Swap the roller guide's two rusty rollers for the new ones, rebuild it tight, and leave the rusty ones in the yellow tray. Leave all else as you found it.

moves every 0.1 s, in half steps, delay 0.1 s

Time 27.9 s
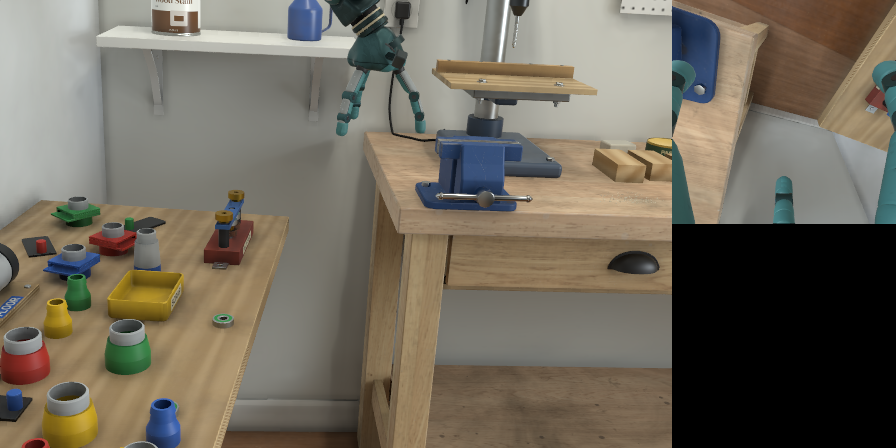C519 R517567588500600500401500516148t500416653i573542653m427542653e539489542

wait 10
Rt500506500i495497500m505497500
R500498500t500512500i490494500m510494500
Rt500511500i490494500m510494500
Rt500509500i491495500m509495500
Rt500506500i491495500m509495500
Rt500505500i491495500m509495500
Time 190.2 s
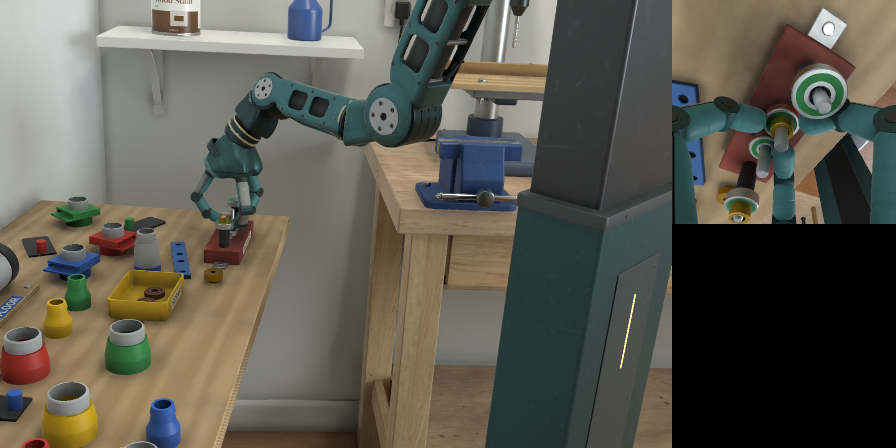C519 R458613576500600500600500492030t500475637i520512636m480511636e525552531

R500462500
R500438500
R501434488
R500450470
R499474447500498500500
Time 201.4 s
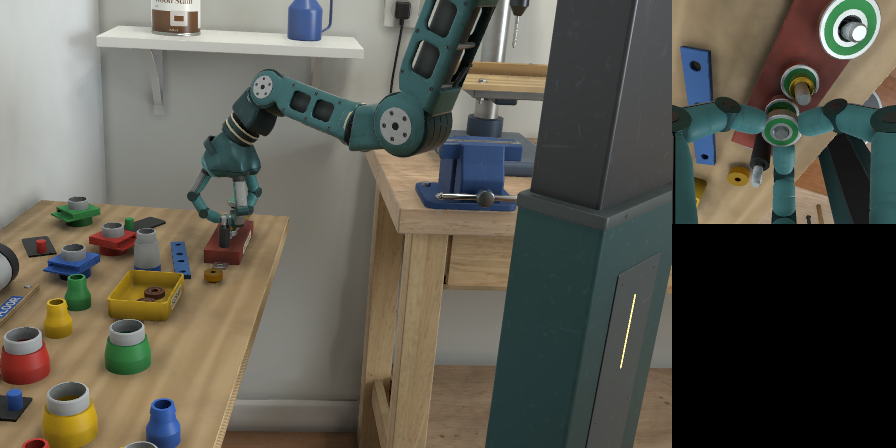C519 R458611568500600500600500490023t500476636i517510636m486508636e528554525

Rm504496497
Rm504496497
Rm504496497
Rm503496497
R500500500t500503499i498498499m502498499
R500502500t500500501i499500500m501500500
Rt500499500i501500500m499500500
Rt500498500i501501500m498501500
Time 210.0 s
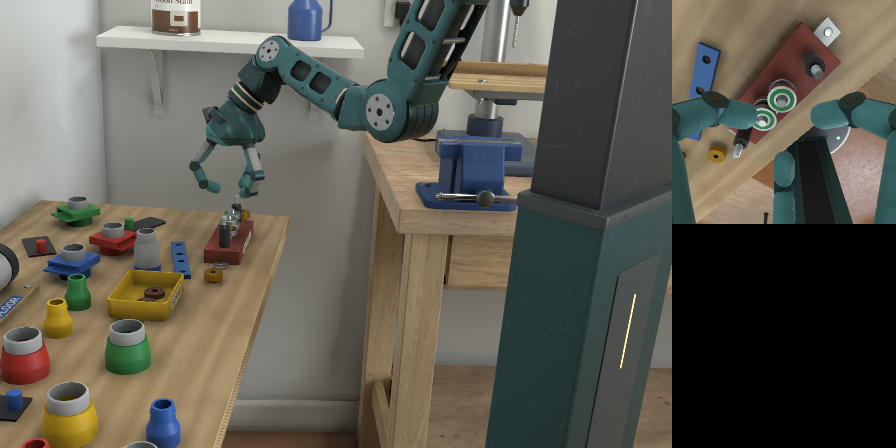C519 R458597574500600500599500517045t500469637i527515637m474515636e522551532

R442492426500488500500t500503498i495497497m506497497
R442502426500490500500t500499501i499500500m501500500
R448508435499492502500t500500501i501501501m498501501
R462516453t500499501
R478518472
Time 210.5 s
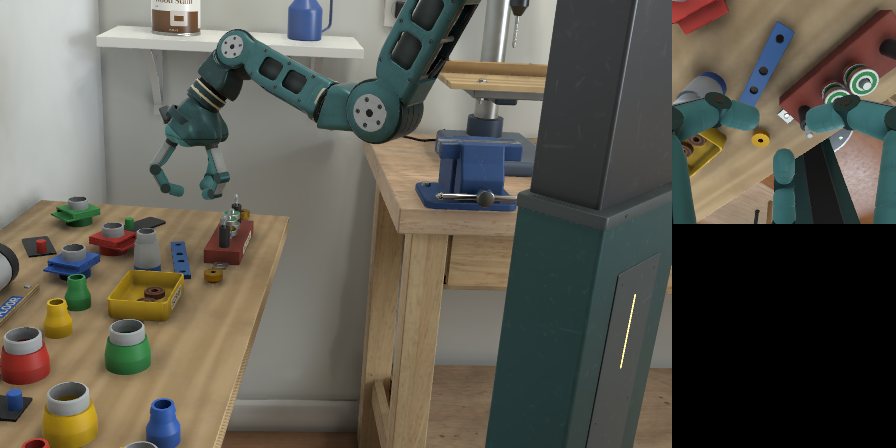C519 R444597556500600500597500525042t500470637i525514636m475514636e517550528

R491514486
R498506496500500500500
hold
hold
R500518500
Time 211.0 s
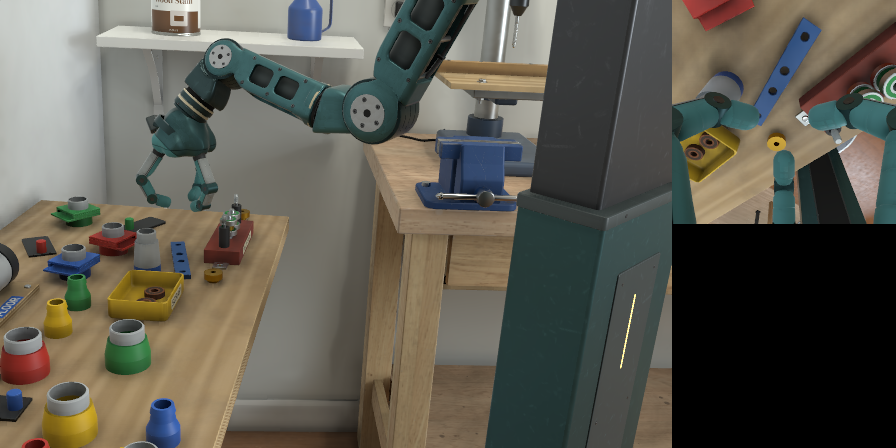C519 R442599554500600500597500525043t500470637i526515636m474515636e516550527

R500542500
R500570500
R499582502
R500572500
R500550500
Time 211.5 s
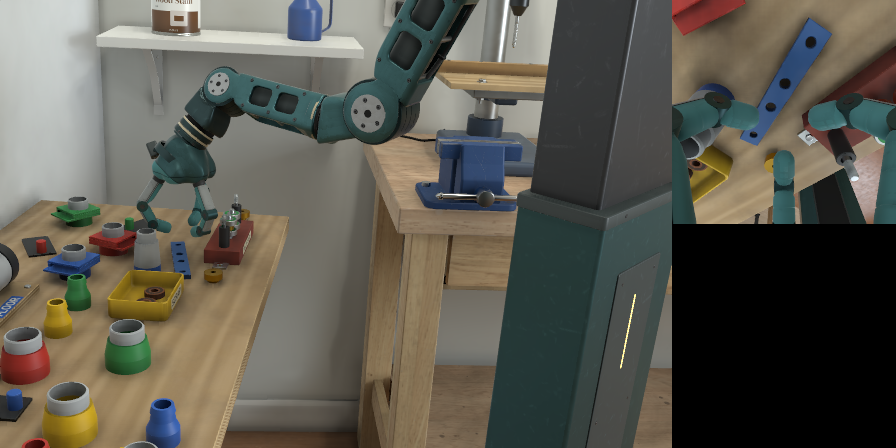C519 R442612554500600500597500525043t500470637i526515636m474515636e516550527

R500526500
hold
R500500500
hold
R500502500
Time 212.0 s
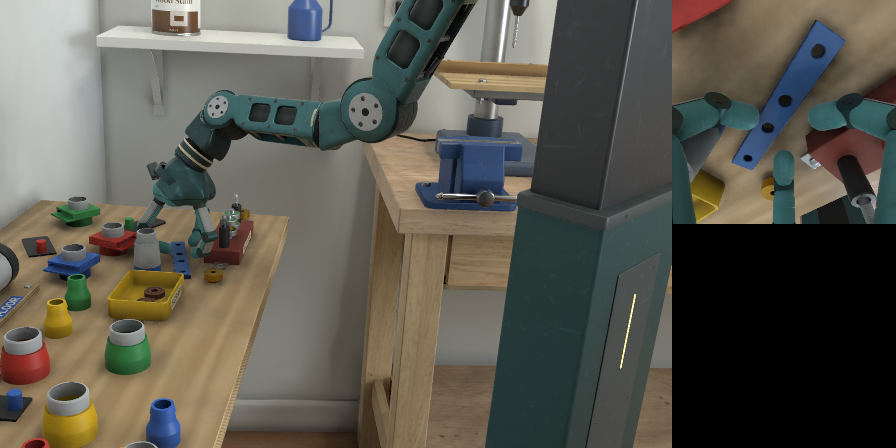C519 R442619554500600500597500525043t500470637i526515636m474515636e516550527

R500512500
R500522500
R500522500
R499516502
hold
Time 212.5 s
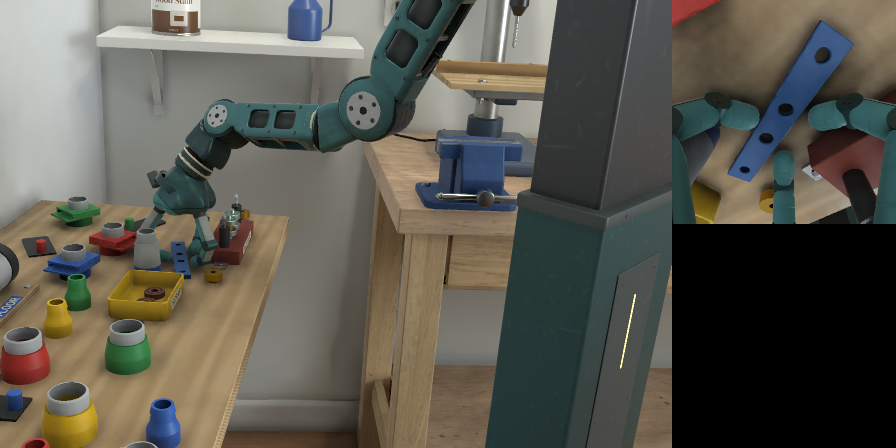C519 R442624554500600500597500525043t500470637i526515636m474515636e515549528

hold
hold
Rt500506500i496498500m504498500
R500502500
Rt500506500i496498500m504497500
Rt500498500i496498500m504498500
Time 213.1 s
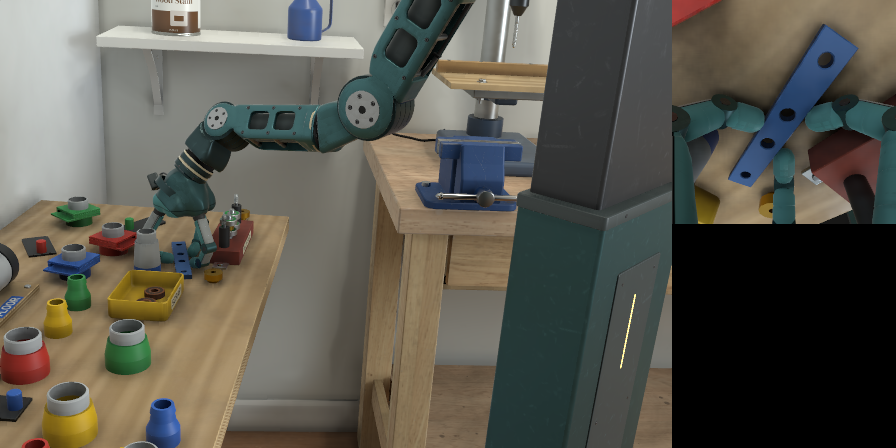C519 R441624554500600500597500525035t500475637i523513637m477513636e515549528

Ri496497500m499500500
Ri495497500
Rt500500499i499500500m501500500
Rt500503499i498499498m504498498
Rt500504498i497498497m506497497
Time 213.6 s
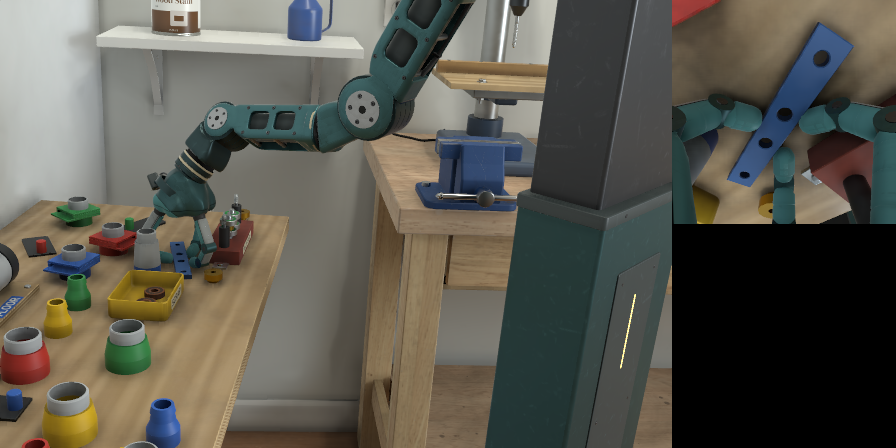C519 R442624554500600500597500525033t500473636i519511636m479512636e515549528

Rt500504499m504497498
Rt500504499
Ri497498499m502499500
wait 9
Rt500504498i498497499
Ri498497499
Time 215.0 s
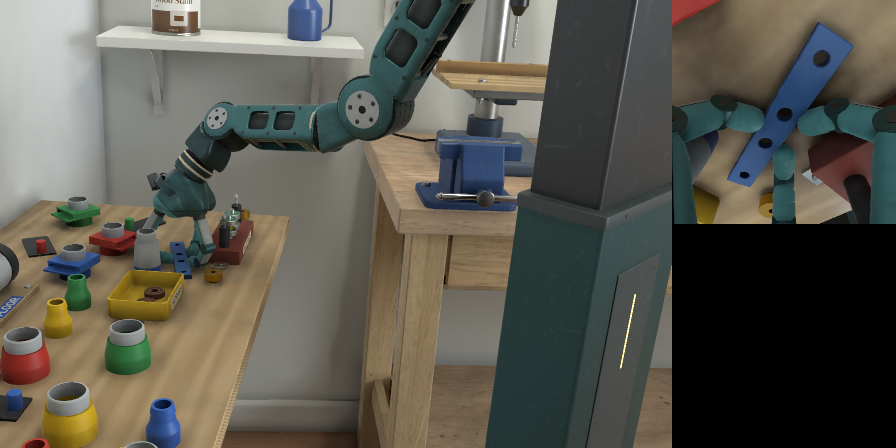C519 R442624554500600500597500525030t500474636i518511636m481511636e515549528

Ri498497499
Ri498497499
Ri498497499
Ri498497498
R500498500i498497498
R500492500i498497498
R500482500i498497498
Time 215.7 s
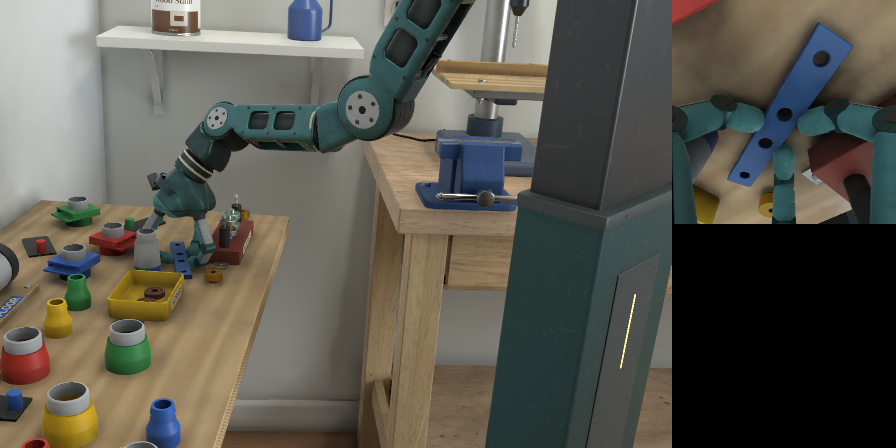C519 R442624554500600500597500525029t500474636i518510636m481511636e515549528

R500474500i498497499
R500458500i498497498
R500434500i498497498
R500414500i498497498
R500404500i498497498
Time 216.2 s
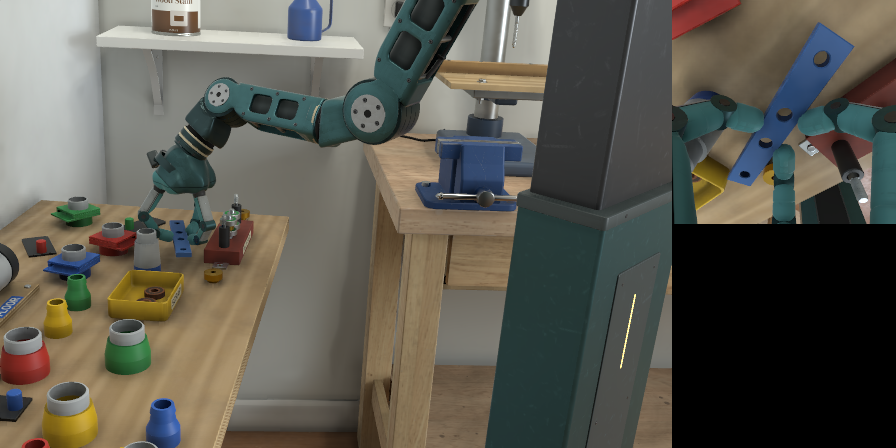C519 R442609554500600500597500525029t500474636i518510636m481511636e517550527

R509414509498504499500i498497498
R527442524498510499500i498497498
R547470541500518500500i498497498
R563488556500526500500i498497498
R571498562500528500500i498497498
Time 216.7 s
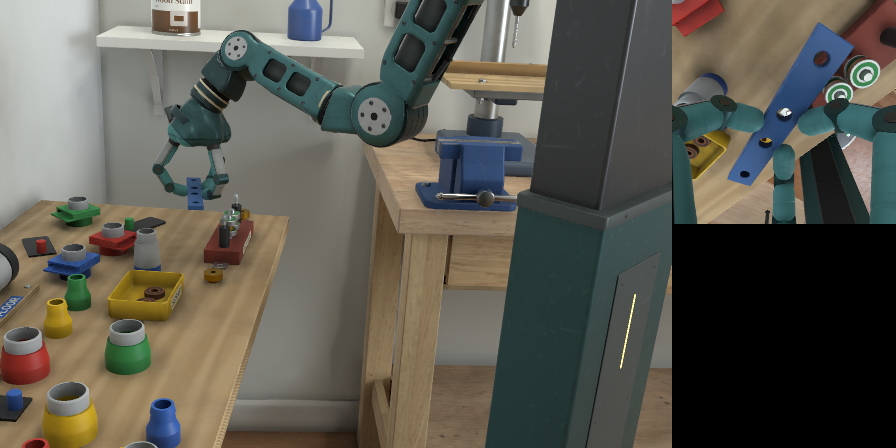C519 R449596560499600500599501516029t500474636i518510636m481511636e520551527

R568504559501528498500i498497498
R553512546501524498500i498497498
R535518530500516500500i498497498
R517516517500510500500i498497498
R507508507501504498500i498497498
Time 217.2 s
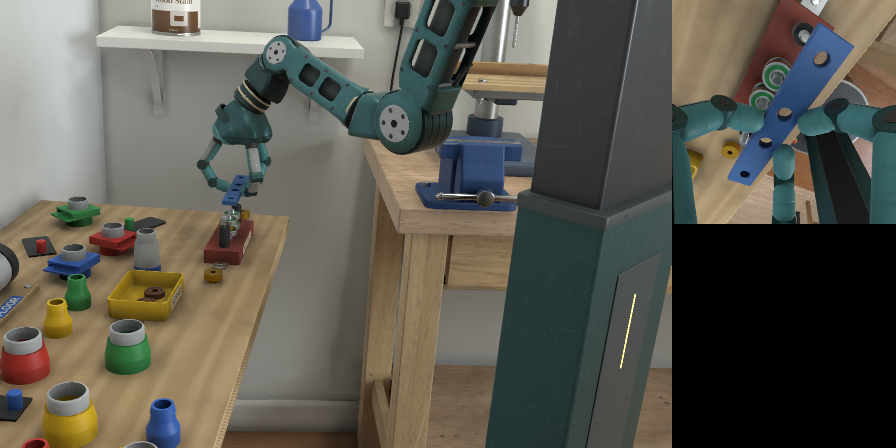C519 R463599572499600500600501494029t500474636i518510636m481511636e529553527

Ri498497498
Ri498497498
Ri498497498
R493500500i498496498
R478500499i498496498
R476508500498500499500i498496498
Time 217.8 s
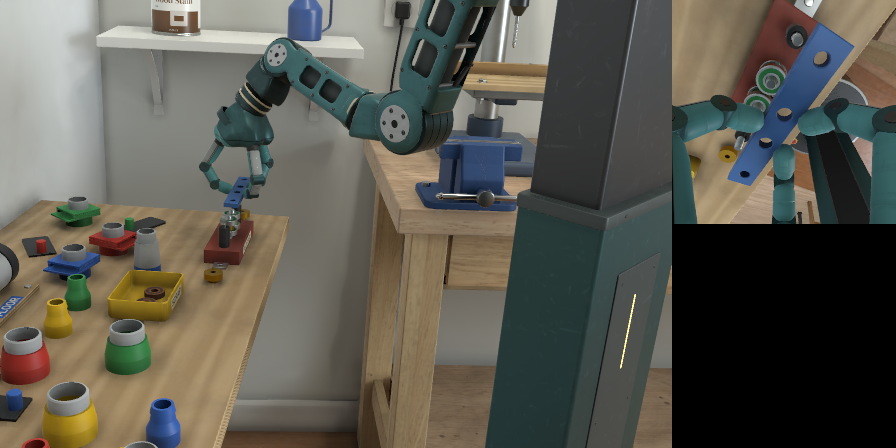C519 R462599572500600500600500494029t500474636i518510636m481511636e527553528

R487524501498500496500i498497498
R497530500497500493500i498496498
R500524500i498496498
R500518500i498496498
R501520498i498496498
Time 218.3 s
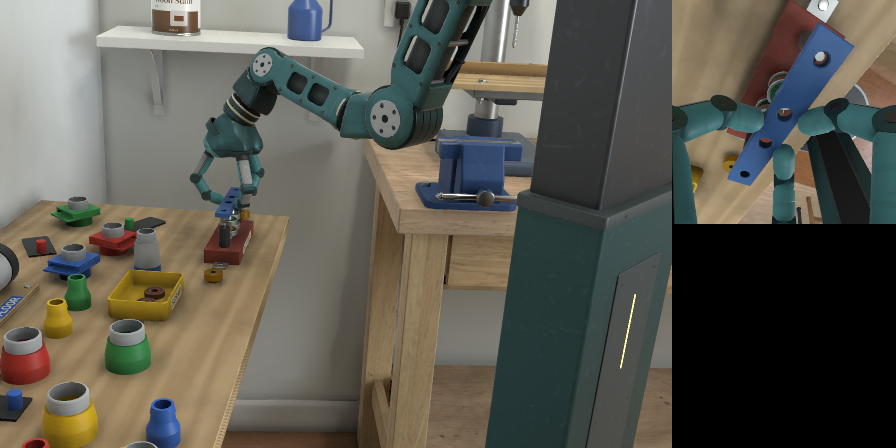C519 R460605573504600499600496494029t500474636i518510636m481511636e525552529

R500520500i498496498
R500514500i498496498
R500508500i498496498
Ri498496498
Ri498496498
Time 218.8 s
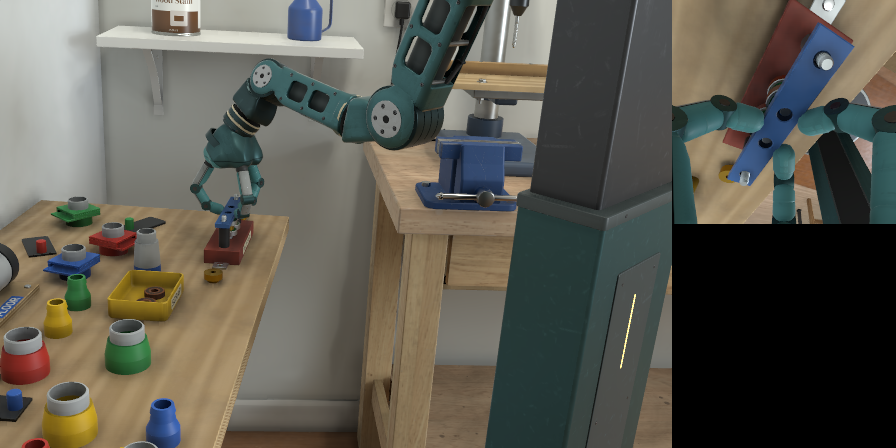C519 R460609572503600499600497494029t500474636i518510636m481511636e525552529

Ri498496498
Ri498496498
R500500500t500502499i499498499m501500500
R500502500t500499500i499500500
Ri501501500m499501500
Rt500498500i502501500m498501500
Rt500498500i503502500m497502500
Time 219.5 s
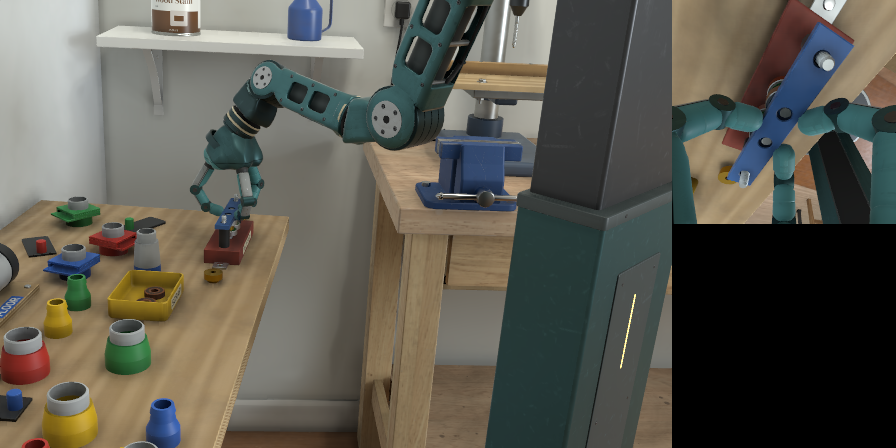C519 R460609572503600499600497494031t500472636i519511636m481511636e525552529

Rt500497500i503502500m497502500
Rt500496500i506503500m495503500
Rt500499500
R500494500
R500486500
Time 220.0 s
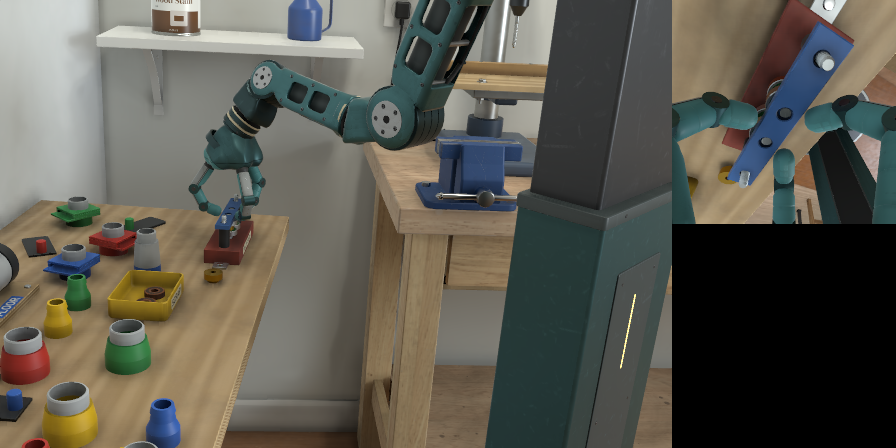C519 R460609572503600499600497494042t500469636i525514636m475514636e525552529

R500468500
R499448502
R505444514500504503500t500503500i498499500m502499500
R515456538501512506500
R527474564501522506500
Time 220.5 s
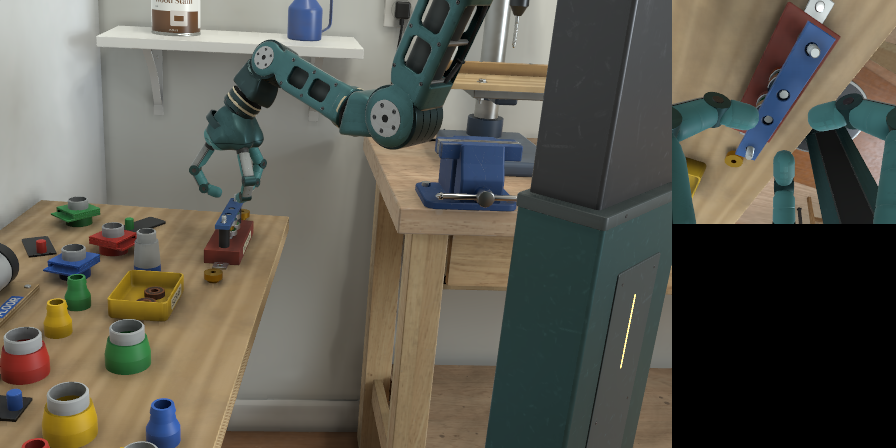C519 R460599574502600499600498493042t500470636i525515636m475515636e525552530

R535488587502530501500t500502499i498499499m502499499
R537498596500532500500t500501500i500500501m500500501
R532504592500530500500t500501499i498499499m502499499
R526512573501524498500t500500501i500500501m500500501
R519518549503516500500
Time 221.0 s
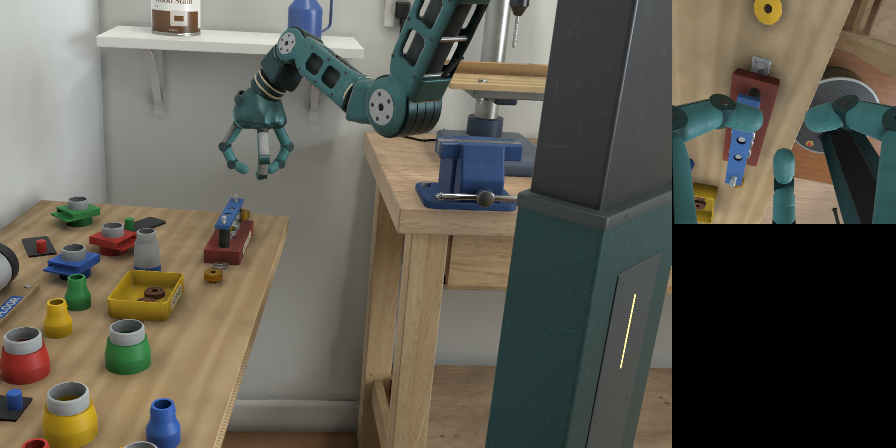C519 R468596595500600499595500468037t500473636i523513636m477513636e525549538

R511516525502508501500
R506510509
hold
R498500499501500498500
hold
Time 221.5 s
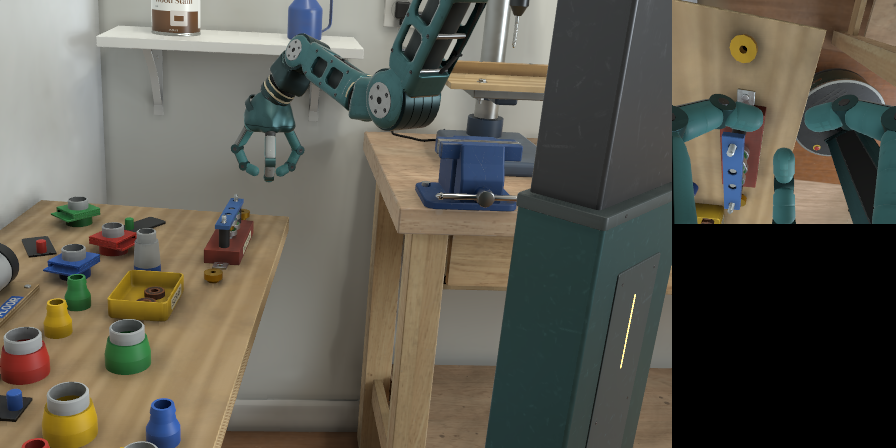C519 R471599602500600500592500461037t500473637i523513637m477513637e525548542

hold
hold
R498496503500502500500t500498500i502501500m498501500
R482486514500508500500
R464476526500514500500
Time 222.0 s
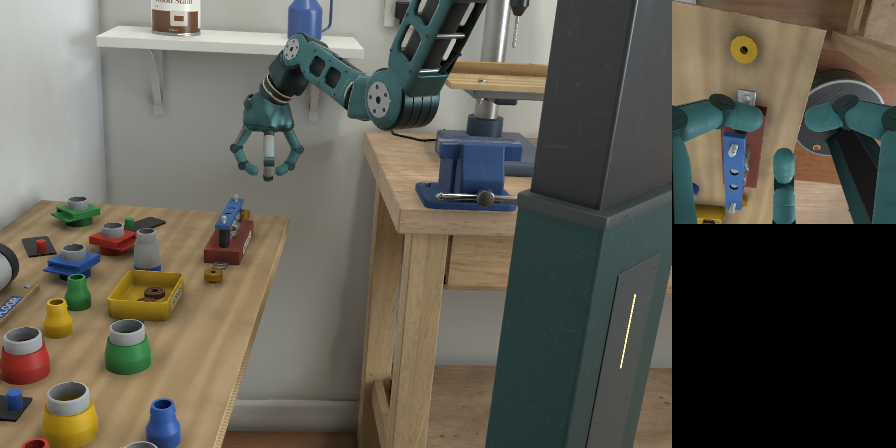C519 R471599602500600500592500460039t500472637i524514637m476514637e525548542

R449484537500520500500
R442500542500524500500
R454514533502524501500
R473518520502520501500
R490514507
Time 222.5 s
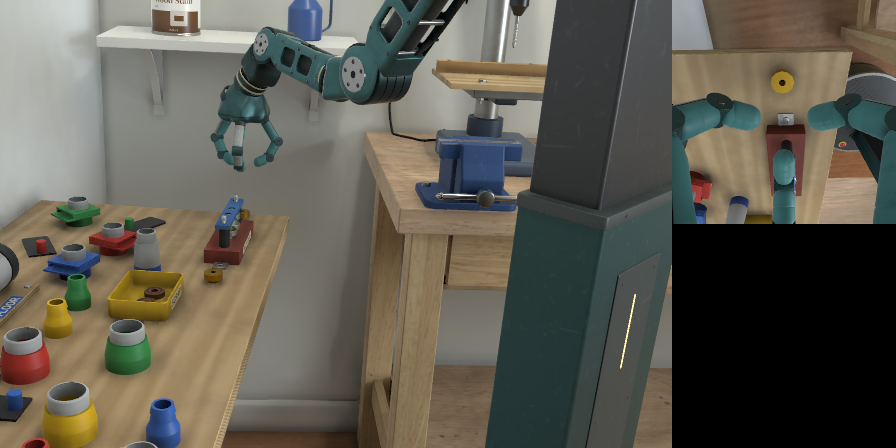C519 R458599612500600500581500442041t500471637i525514637m475515637e514540550

R499504502502504501500
hold
R500500500500500500500
hold
hold
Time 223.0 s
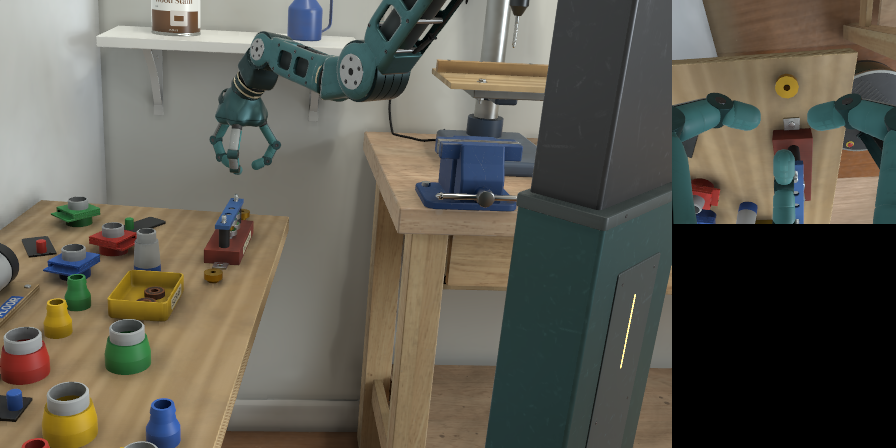C519 R458599612500600500580500441041t500471637i525514637m475515637e514540551

hold
R500498500e500506500
Re500516500
R500498500e500526500
Re500530500
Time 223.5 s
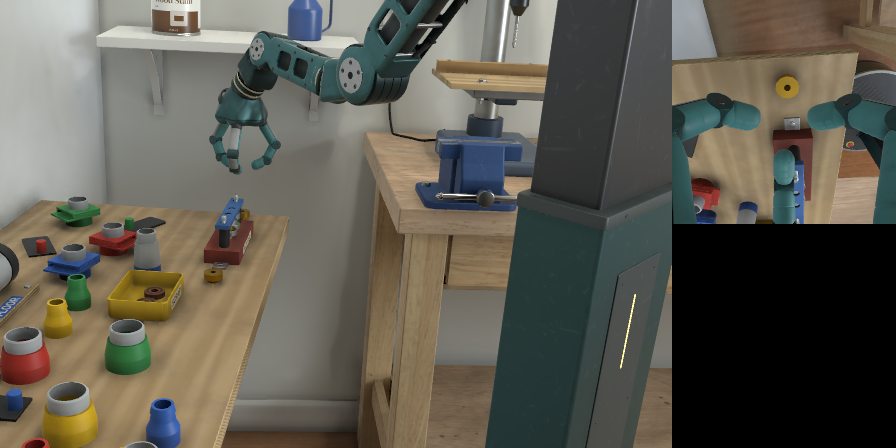C519 R458599612500600500580500441041t500471637i525514637m475515637e514543551

Re499530502
R500500500e499524502
Re499516502
hold
hold
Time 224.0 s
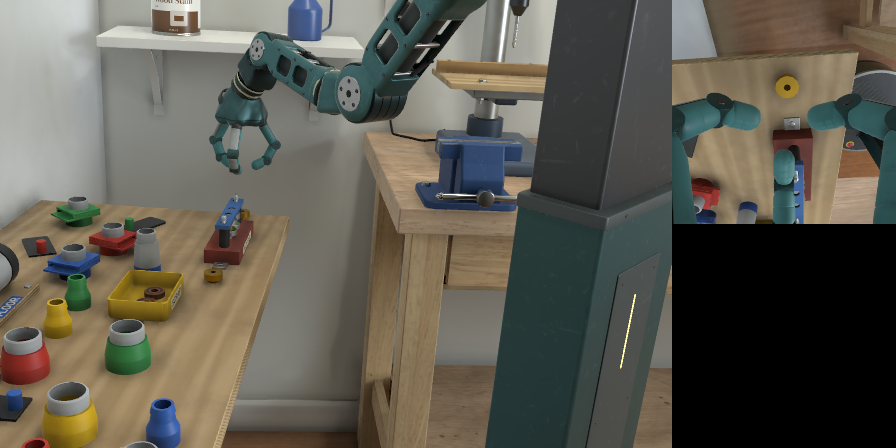C519 R458599612500600500580500441041t500471637i525514637m475515637e514548551

hold
hold
R499506504500496500500t500498500i502501500m498501500
R499512509500492500500t500496501i503502501m497502501
R500524507500492500500
R500536503
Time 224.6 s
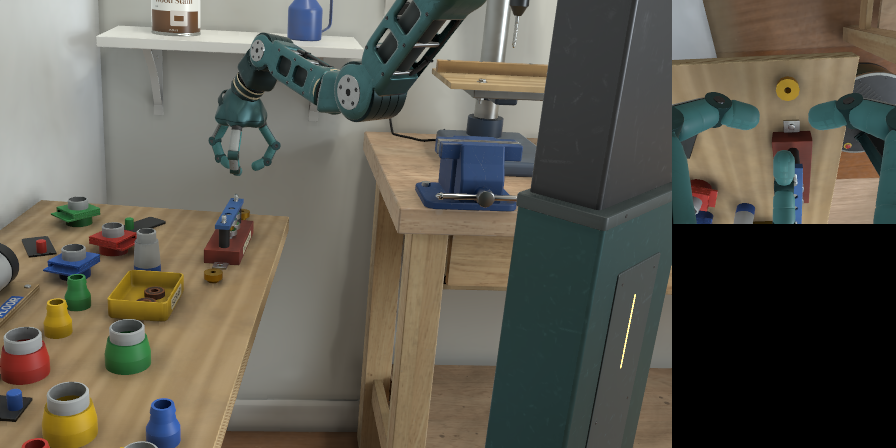C519 R457601613500600500583500444046t500468637i527516637m473516637e513547552

R501554498
R501566498
R500560500
R500540500
R500520500
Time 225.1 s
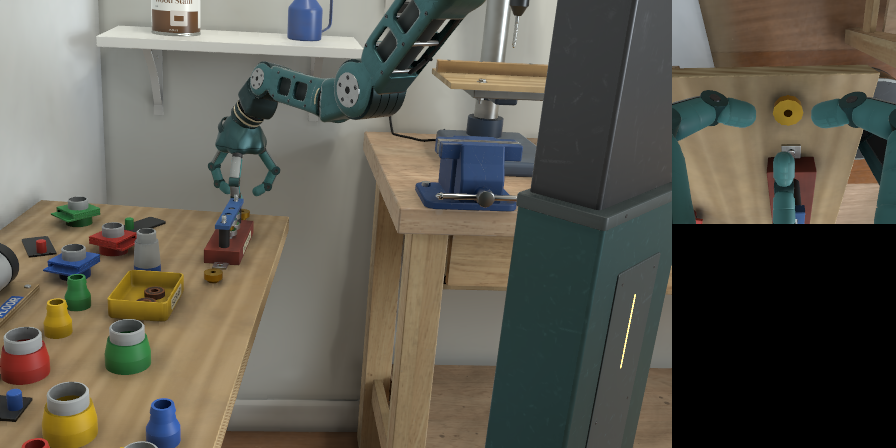C519 R458615613500600500583500444048t500467638i528516638m472516638e513546553

hold
hold
hold
R500522500
R499542502t500503499i498499499m502499499
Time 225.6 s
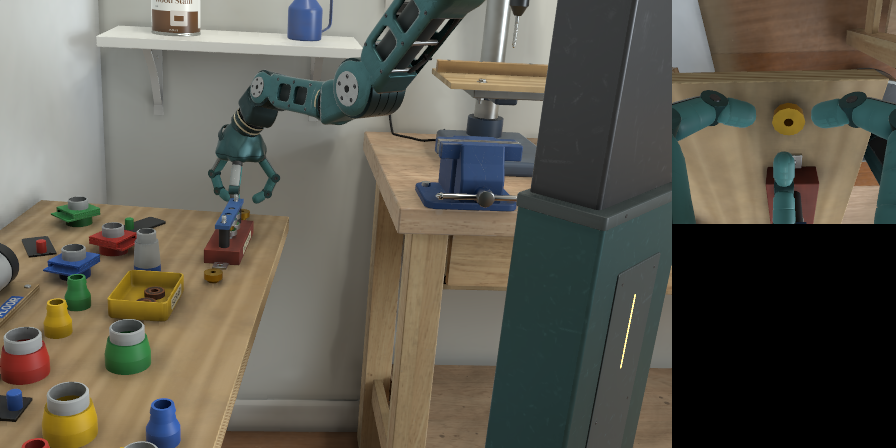C519 R458618613500600500583500444048t500467638i528516638m472516638e513546553

R500536500t500505499i496498499m504498499
R500520500
Ri495497499m505497499
Rt500505500i495497500m505497500
Rt500506500
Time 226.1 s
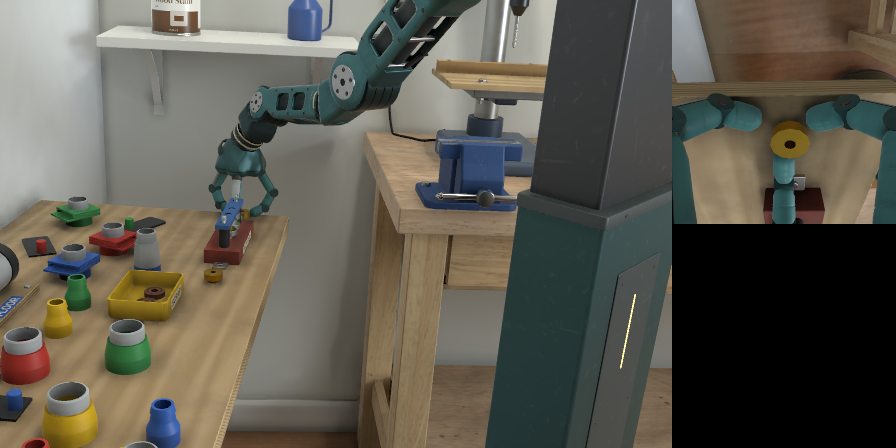C519 R458623613500600500583500444036t500473637i523513636m477513636e511544555

Ri496498500m504497500
Rt500503500i495497500m502499500
Rt500503500i500500499m500500499
Rt500503499i500500499
Rt500504499m500500499
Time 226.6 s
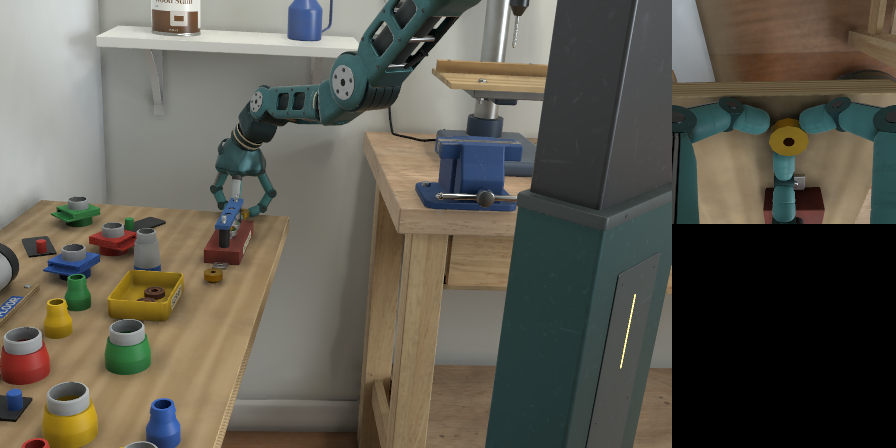C519 R458623613500600500583500444029t500479637i520512637m479512637e511544555

Rt500504500
hold
Rt500503500
Rt500503500
R500494500t500500499i497498499m503498499
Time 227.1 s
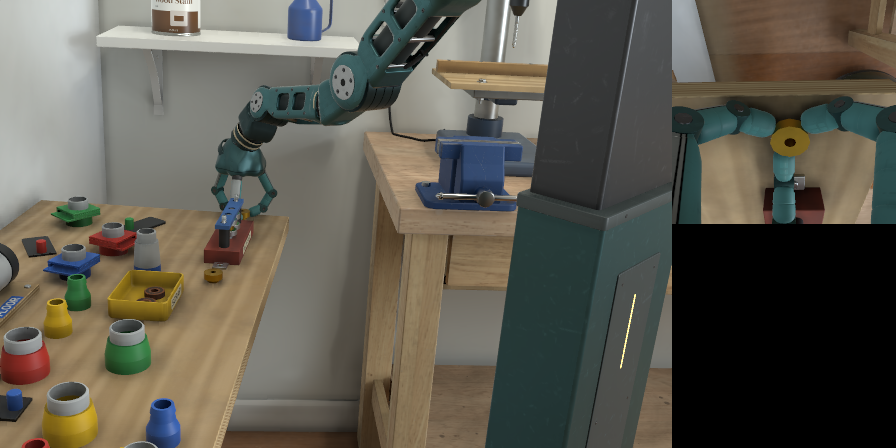C519 R458623613500600500583500444027t500484637i521512636m478512637e512544555

R500488500t500502497i493496496m507496496
R500478500t500505495i489494493m511494493
R500468500
R500448500
R500426500t500504498i491495495
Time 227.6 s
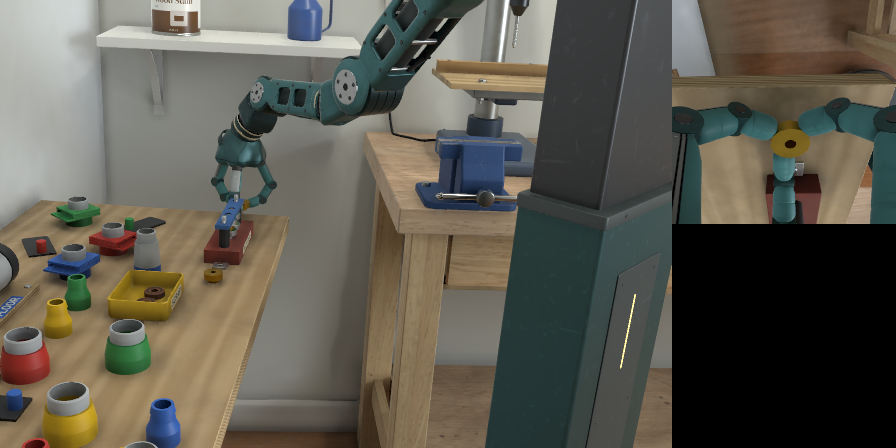C519 R458618613500600500583500444023t500485634i519511635m480512635e513546553

R500410500
R501408496498498499500
R501430478498484499500
R499458460500464500500
R500482436500446500500
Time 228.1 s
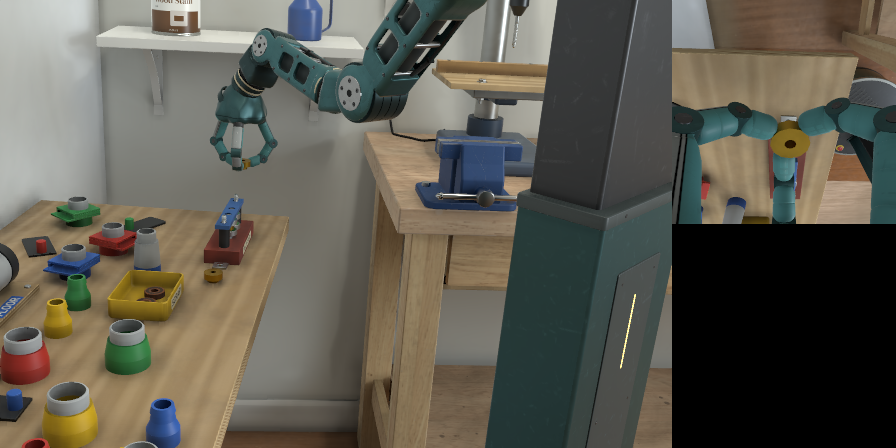C519 R458597609500600500589500455023t500485635i519511635m480512635e515549550

R498492422498434499500
R499498420498430499500
R497500429500432500500
R498504444500442500500
R498504462497456500500
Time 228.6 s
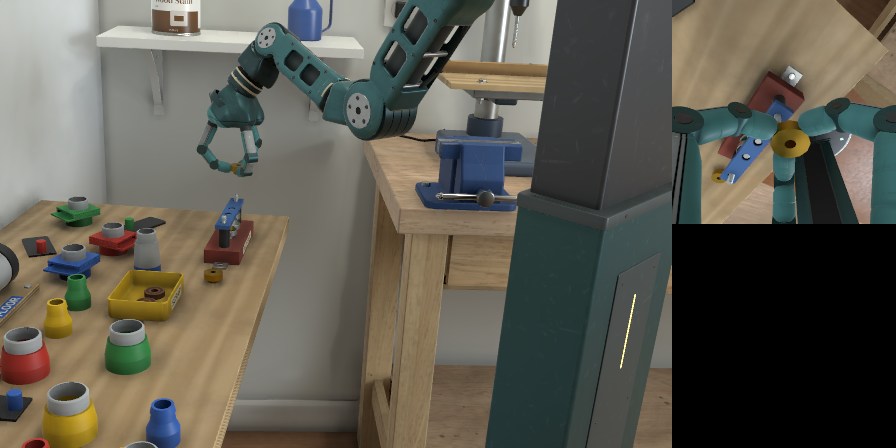C519 R457596590500600501599500513023t500485635i519511635m480512635e517553544

R500502480497474500500
hold
R500500500498500499500
hold
hold
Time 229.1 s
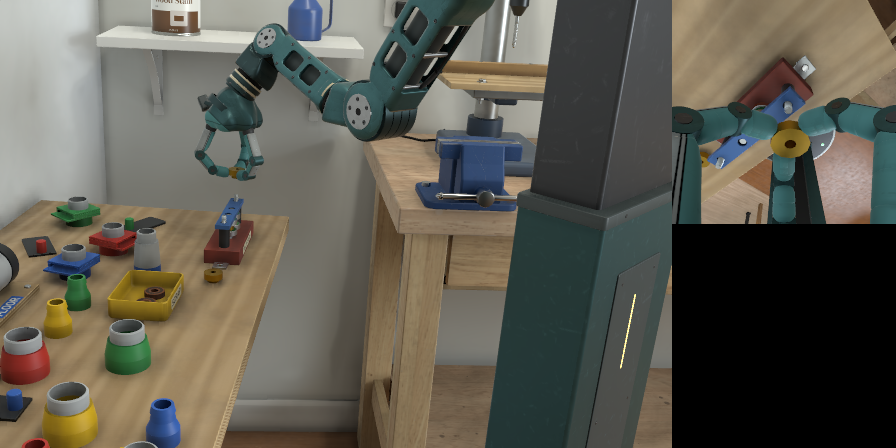C519 R457596588500600500597500524023t500485635i519511635m480512635e517553544

R500502500
Re502488497
R500500500e504478495
Re504472495
Re504474495
R500498500e502480497
